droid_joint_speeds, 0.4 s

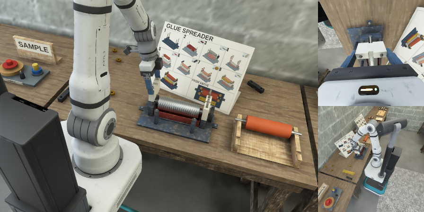R joints -2 7 134 -19 40 98, 414 -34 149, 2 -21 -98, 99 14 -1, 88. Torso joints 487. Base. Camera -356 -367 794, 69 27 -67, 42 -91 6

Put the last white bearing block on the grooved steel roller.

[0.00, 0.14, 0.06, -0.10, -0.19, 0.12, 0.31, 0.000, 0.000, 0.000, 0.000]
